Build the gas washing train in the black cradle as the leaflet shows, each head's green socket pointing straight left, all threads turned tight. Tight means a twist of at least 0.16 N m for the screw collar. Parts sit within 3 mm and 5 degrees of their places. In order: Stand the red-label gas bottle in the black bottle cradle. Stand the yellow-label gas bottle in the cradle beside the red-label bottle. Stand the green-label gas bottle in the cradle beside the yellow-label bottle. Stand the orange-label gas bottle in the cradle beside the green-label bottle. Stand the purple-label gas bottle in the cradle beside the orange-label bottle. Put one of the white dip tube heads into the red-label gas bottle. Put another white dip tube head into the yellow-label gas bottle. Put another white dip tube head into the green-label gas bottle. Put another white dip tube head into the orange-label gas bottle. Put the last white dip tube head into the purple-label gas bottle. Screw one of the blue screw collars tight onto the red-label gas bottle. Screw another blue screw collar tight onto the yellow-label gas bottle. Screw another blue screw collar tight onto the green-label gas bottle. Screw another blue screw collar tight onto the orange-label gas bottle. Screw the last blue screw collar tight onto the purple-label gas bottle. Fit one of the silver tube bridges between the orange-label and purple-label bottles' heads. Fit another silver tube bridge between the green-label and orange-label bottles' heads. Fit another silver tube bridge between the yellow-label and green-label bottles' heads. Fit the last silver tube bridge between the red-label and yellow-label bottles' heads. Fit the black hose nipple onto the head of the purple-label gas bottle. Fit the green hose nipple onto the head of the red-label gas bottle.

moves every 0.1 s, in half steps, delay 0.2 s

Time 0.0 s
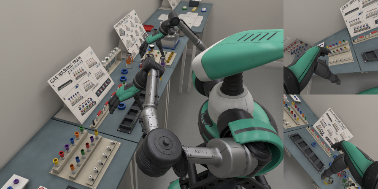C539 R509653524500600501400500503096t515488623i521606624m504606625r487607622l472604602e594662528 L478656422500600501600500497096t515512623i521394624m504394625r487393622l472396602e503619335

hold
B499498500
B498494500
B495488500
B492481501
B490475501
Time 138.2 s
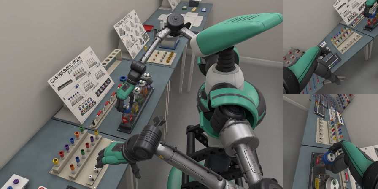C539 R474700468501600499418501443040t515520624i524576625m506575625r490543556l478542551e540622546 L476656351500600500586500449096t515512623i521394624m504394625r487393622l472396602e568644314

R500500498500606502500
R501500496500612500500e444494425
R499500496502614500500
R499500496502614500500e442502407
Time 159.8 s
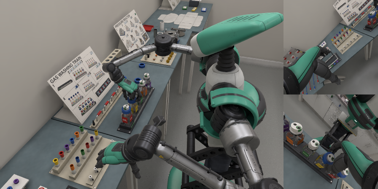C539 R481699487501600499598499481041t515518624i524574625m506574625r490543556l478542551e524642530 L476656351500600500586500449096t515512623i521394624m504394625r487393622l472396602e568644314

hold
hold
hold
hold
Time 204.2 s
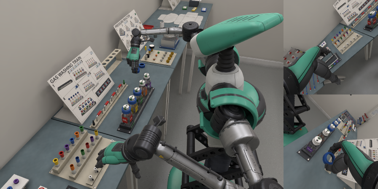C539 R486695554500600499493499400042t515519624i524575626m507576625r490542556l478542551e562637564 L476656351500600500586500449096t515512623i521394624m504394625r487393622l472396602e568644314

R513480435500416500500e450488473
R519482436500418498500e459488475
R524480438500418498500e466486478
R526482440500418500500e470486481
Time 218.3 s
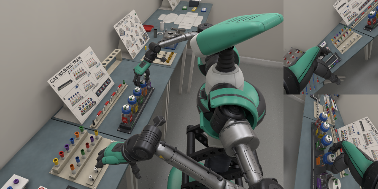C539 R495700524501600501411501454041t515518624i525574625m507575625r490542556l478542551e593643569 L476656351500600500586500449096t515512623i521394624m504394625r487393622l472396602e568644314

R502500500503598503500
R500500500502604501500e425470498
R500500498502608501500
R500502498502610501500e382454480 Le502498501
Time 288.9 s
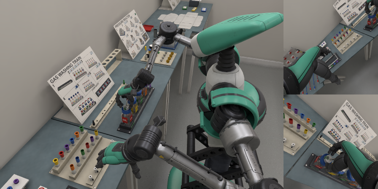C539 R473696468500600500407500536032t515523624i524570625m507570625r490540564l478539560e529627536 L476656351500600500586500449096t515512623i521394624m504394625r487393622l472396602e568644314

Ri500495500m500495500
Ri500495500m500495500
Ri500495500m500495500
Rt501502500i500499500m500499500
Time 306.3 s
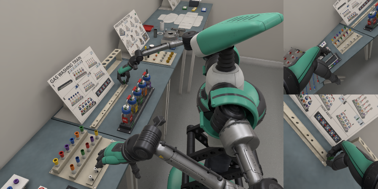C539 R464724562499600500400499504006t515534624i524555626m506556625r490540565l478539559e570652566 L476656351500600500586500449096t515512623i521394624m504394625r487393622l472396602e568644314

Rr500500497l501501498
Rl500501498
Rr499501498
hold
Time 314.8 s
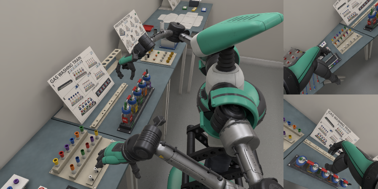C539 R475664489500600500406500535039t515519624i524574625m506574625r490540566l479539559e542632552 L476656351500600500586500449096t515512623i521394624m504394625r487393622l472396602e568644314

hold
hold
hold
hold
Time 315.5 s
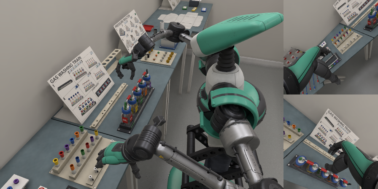C539 R475664489500600500406500535039t515519624i524574625m506574625r490540566l479539559e542632552 L476656351500600500586500449096t515512623i521394624m504394625r487393622l472396602e568644314

done
